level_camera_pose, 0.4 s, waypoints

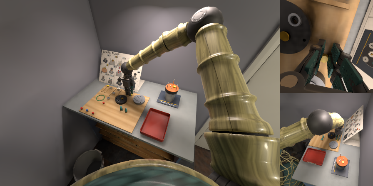R -89 608 659, 0 100 0, 47 0 88, 17. Base. Head -13 43. Camera 1521, 0 68 73, 100 0 0
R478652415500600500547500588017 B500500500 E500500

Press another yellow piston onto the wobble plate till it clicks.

R478645415500600500548500588009
